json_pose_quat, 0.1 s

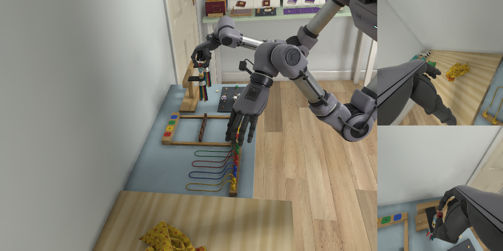R 620 -396 224, 27 24 -93, 58 -81 -4, 8, tips 16 30 108, 22 63 110, 5 42 70, -11 40 62, -27 38 56. L 560 266 330, 9 0 -100, -67 -74 -7, 96, tips 15 12 123, 26 -105 124, 5 -106 125, -16 -106 122, -40 -102 103. Base. Camera 711 1066 934, 0 -82 -58, -99 8 -11
{"right": {"position": [0.620, -0.396, 0.224], "rotation": [0.075, -0.937, -0.298, -0.168], "gripper": 0.008, "thumb": [0.016, 0.030, 0.108], "index": [0.022, 0.063, 0.110], "middle": [0.005, 0.042, 0.070], "ring": [-0.011, 0.040, 0.062], "little": [-0.027, 0.038, 0.056]}, "left": {"position": [0.560, 0.266, 0.330], "rotation": [0.018, -0.931, 0.363, -0.043], "gripper": 0.096, "thumb": [0.015, 0.012, 0.123], "index": [0.026, -0.105, 0.124], "middle": [0.005, -0.106, 0.125], "ring": [-0.016, -0.106, 0.122], "little": [-0.040, -0.102, 0.103]}, "base": [0.000, 0.000, 0.000]}

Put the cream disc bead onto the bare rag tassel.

{"right": {"gripper": 0.009, "thumb": [0.016, 0.030, 0.109], "middle": [0.005, 0.043, 0.074], "ring": [-0.011, 0.040, 0.065], "little": [-0.027, 0.038, 0.058]}}
